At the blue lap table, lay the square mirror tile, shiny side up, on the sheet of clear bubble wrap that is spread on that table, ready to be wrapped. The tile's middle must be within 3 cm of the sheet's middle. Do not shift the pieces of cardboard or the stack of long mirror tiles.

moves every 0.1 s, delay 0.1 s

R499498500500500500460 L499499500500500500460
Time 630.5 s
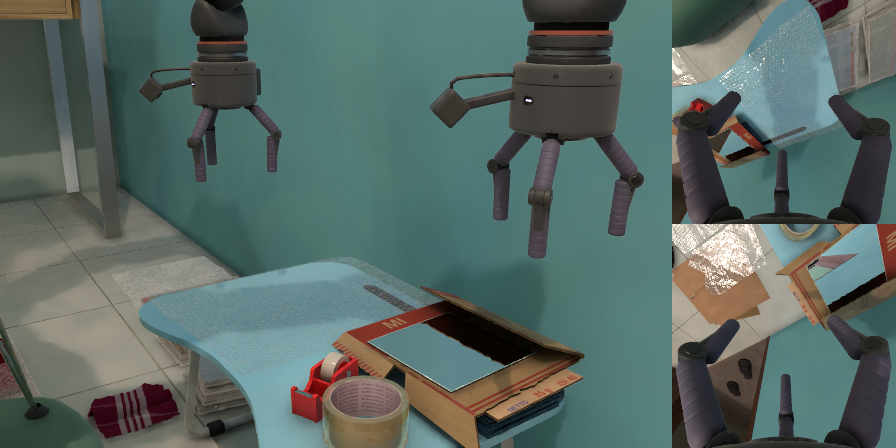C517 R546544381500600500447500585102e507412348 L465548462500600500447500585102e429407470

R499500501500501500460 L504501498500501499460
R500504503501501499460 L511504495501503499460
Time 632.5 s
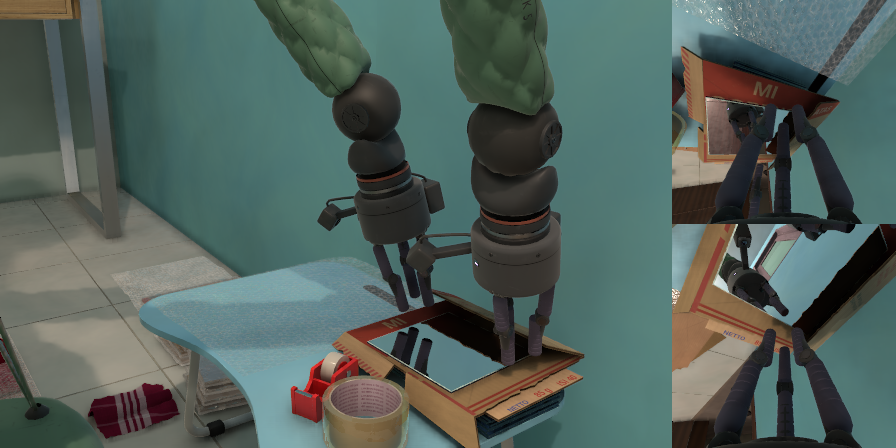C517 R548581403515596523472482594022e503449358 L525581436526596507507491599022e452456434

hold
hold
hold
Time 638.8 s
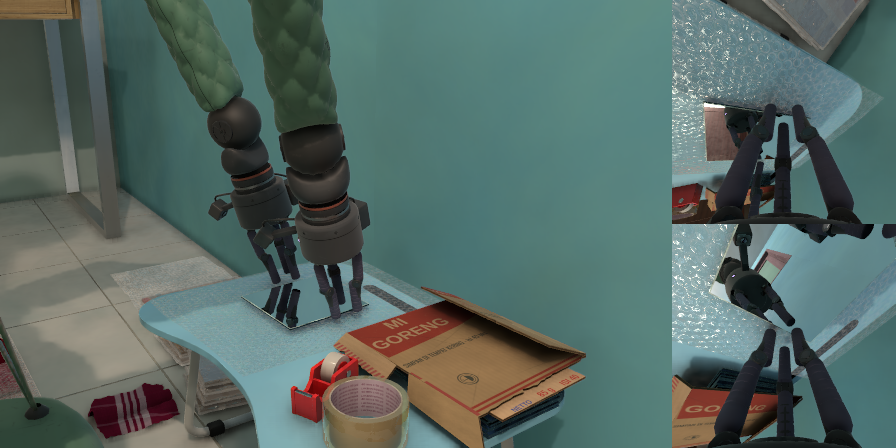C517 R504591455516596523471483594022e475461395 L481591487527596508505491599022e424455473

R500494497
hold
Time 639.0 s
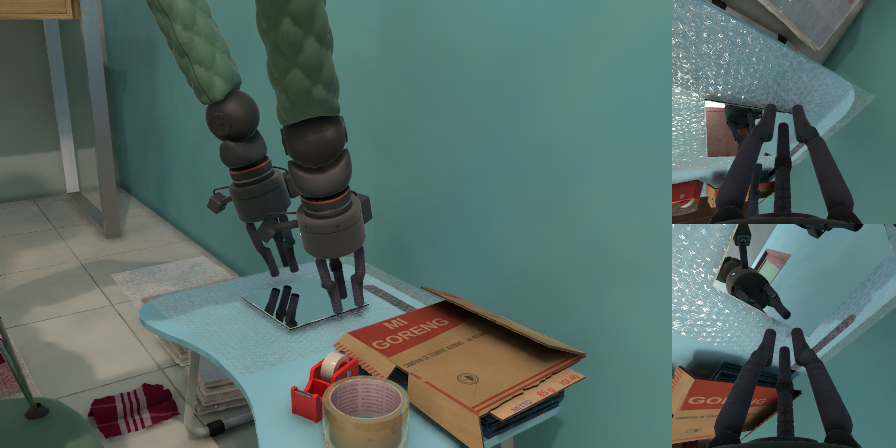C517 R504590455516596523471482594022e476459395 L480590487527596507505491599022e424454473

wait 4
R500498498 L500497498
hold
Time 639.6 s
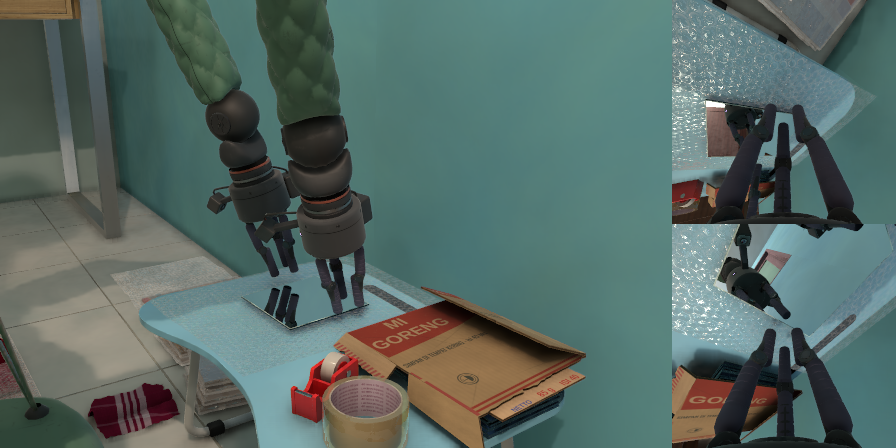C517 R504590455516596523471482594022e476459395 L480590487527596507505491599022e424454473

hold
L500498499
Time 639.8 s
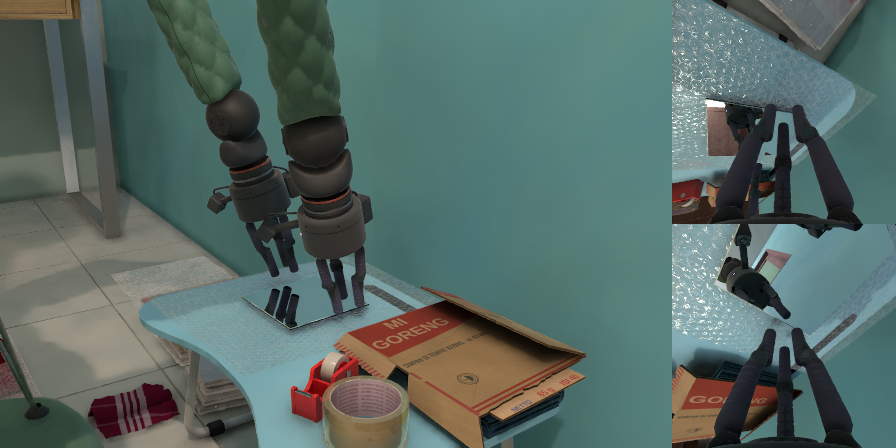C517 R504590455516596523471482594022e476459395 L480590487527596507505491599022e424454473

hold
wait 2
R500491498500500500540 L499491499500500500540
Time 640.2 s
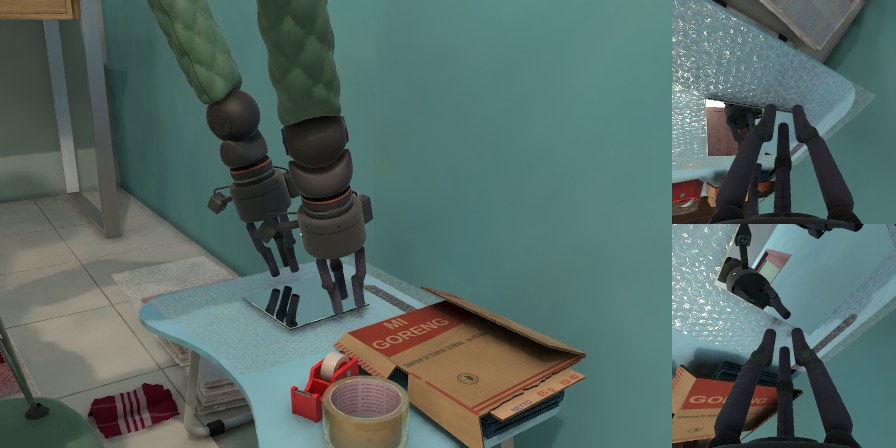C517 R504590455516596523471482594022e476459395 L481590487527596507505491599022e424454473

R500483497500500500540 L498483500500500500540
R501470493500500500540 L494470502500500500540
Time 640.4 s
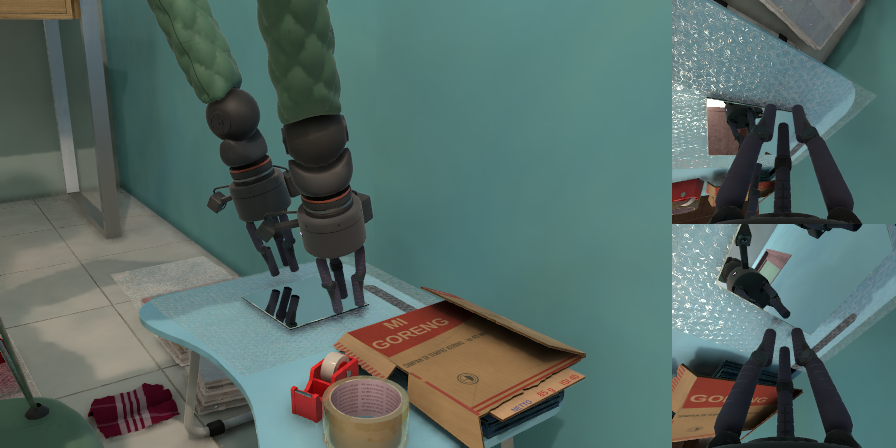C517 R504589454516596523471483594025e477457395 L480588487527596507505491599022e424452473

R500461488500500500540 L488461503500500500540
R498456481500500500540 L481456504500500500540
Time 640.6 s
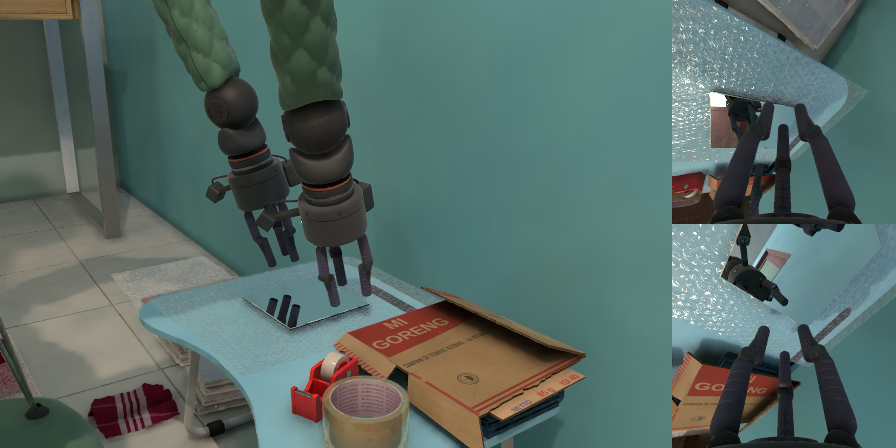C517 R505583453516596523471483594057e479451394 L479583488527596507505491599044e423446474

R496457477500500500540 L477457503500500500540
R496465477500500500525e511462487 L478466502500500500539
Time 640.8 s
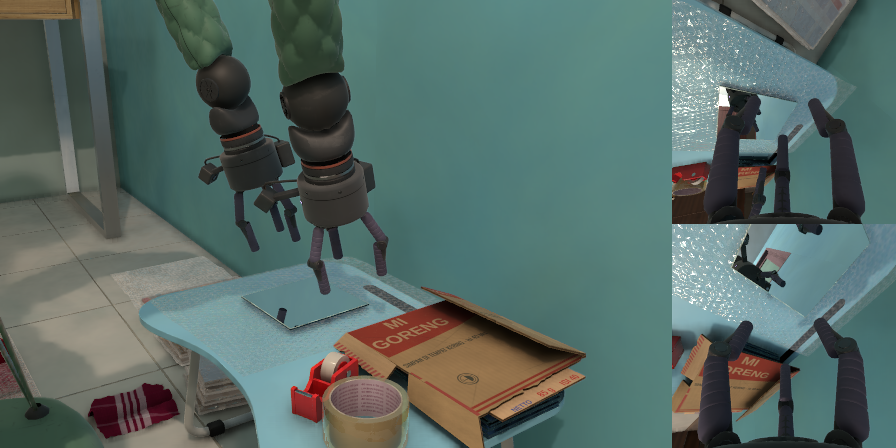C517 R504575449516596523471482594094e481442391 L475575489527596508505491599062e419439475

R497475482e509472490 L483475501
R498486489e505485494 L490486500
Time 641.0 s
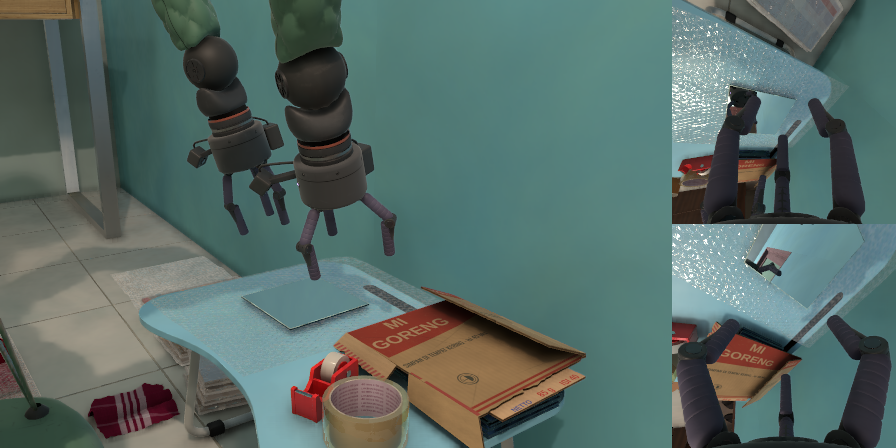C517 R504570446516596523471482594102e482436389 L472570489527596508505491599062e417434476

hold
R499497497
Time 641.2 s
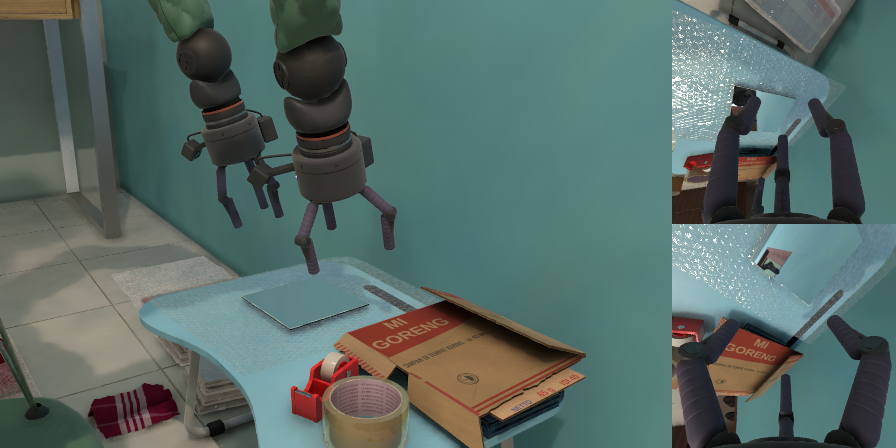C517 R504569445516596523471482594102e482435388 L471569490527596508505491599065e416432476

L499498499
hold
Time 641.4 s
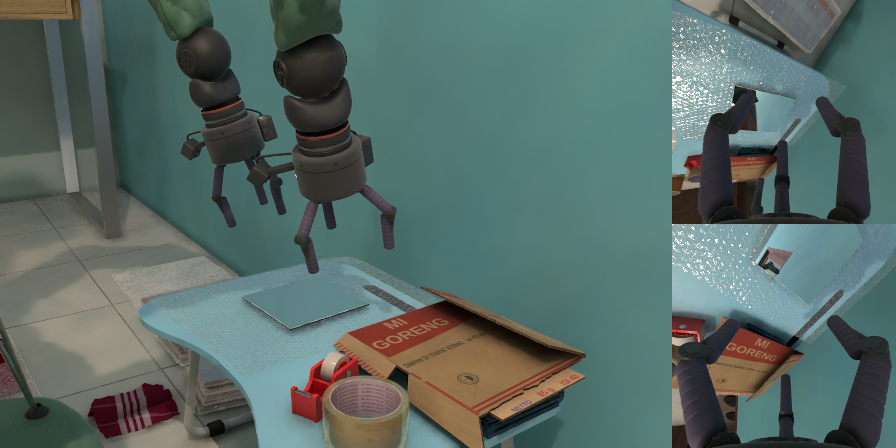C517 R504569445516596523471483594102e482435388 L471569490527596507505491599096e416432476

hold
hold
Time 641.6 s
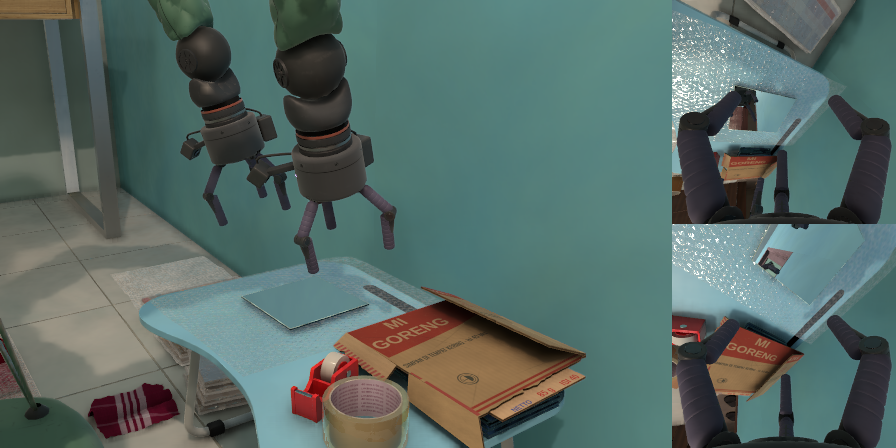C517 R504569445516596523471483594102e482435388 L471569489527596507505491599101e416432476

hold
hold
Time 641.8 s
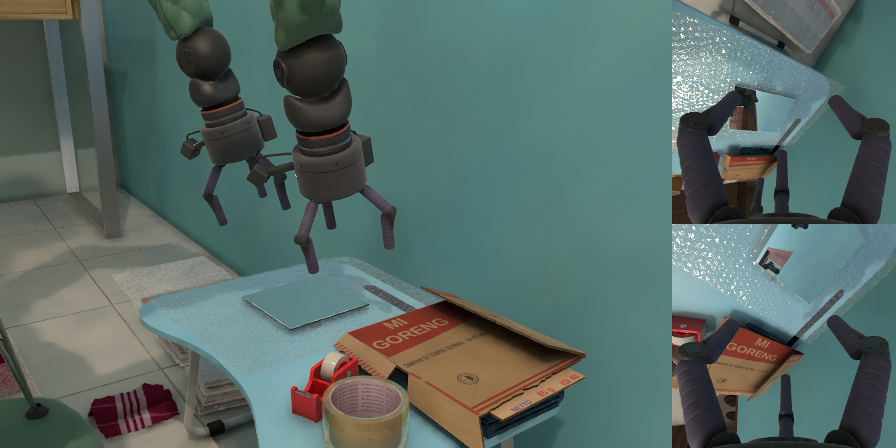C517 R504569445516596523471483594102e482435388 L471569490527596507505491599101e416432476

hold
hold
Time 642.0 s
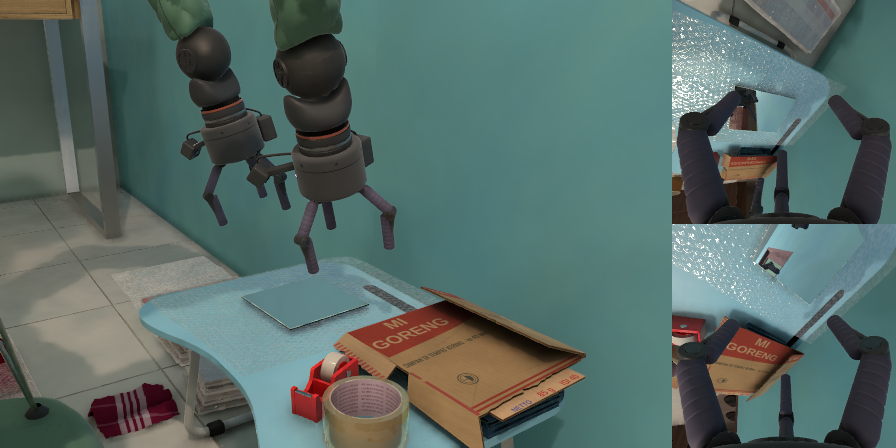C517 R504569445516596523471483594102e482435388 L471569489527596507505491599101e416432476

hold
hold
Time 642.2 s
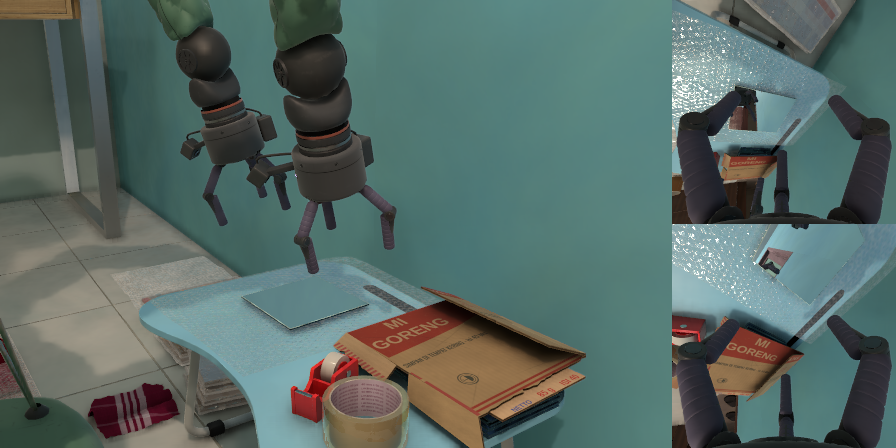C517 R504569445516596523471483594102e482435388 L471569489527596507505491599101e416432476

done
